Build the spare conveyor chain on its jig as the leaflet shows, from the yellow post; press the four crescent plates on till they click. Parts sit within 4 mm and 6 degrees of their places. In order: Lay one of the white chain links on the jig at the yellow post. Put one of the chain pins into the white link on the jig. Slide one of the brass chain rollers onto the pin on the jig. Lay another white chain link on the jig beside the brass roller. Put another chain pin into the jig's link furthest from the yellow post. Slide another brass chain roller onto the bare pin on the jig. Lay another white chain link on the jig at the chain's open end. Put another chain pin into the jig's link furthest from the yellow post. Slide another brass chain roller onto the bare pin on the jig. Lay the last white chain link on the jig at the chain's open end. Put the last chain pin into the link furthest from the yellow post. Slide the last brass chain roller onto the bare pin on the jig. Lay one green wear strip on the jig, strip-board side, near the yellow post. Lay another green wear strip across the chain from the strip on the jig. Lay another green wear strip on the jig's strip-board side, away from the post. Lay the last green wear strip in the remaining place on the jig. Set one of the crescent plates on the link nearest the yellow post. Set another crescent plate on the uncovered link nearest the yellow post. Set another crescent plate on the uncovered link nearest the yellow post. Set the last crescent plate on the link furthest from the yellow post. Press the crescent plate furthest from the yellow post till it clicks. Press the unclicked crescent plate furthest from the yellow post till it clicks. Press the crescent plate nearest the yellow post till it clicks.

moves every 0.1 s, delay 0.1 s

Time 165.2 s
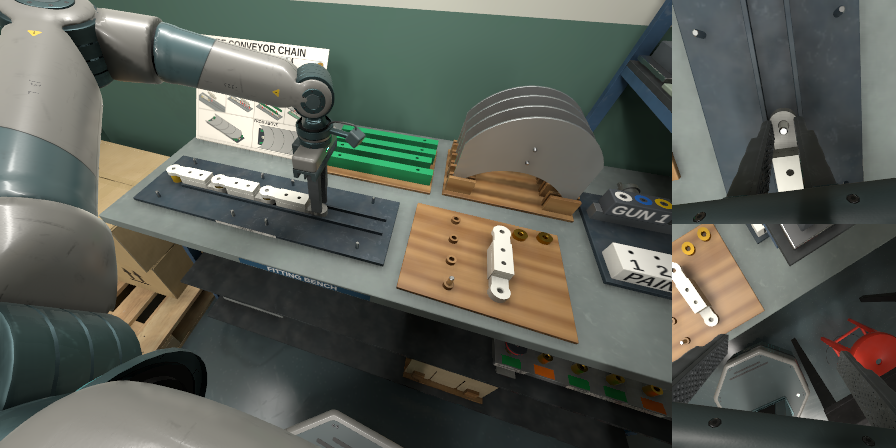C548 R603552282512599502552496415128e652507222 L490617372500600500469500405024e409527357 E526548

L509468498500500500520
L524473495
L540484493
L555494491
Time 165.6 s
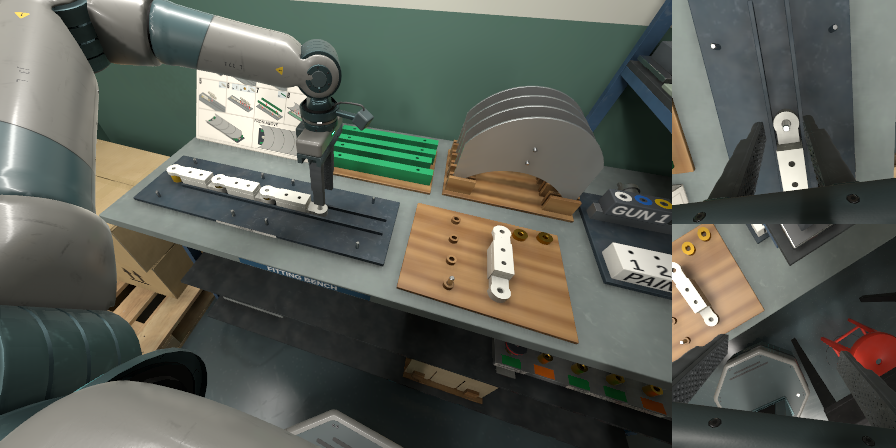C548 R603552282512599502552496415128e652507222 L494608372500600500469500405044e411522356 E526548

L563499490e563493514
L567501488e567495512
L567501488e568497509
L567501488e568500506
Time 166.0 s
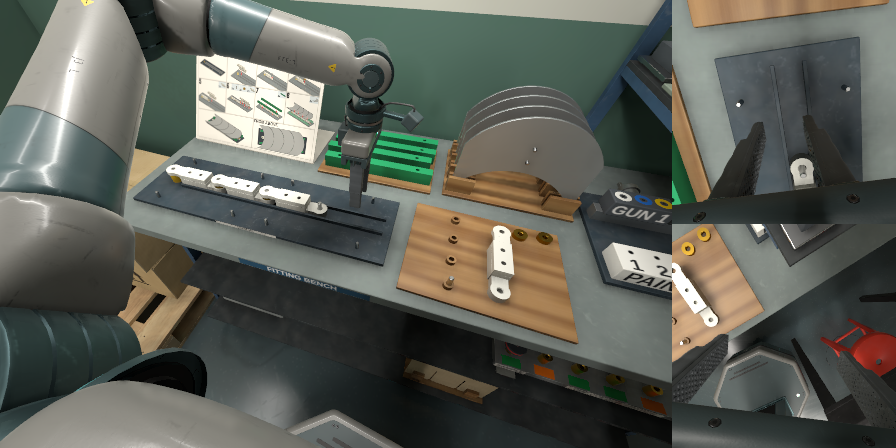C548 R603552282512599502552496415128e652507222 L515608368499600500469500405044e430519361 E526548

L567501488e567501502
L567501488
L567501489
L567501489
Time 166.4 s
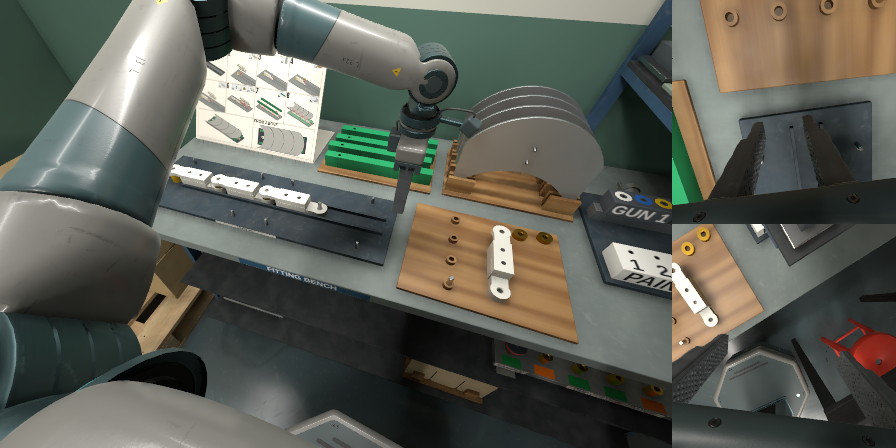C548 R603552282512599502552496415128e652507222 L538608365499600500469500405044e453519362 E526548

L567502489
L567501489
L566502489e565511483
L566501489e565512479
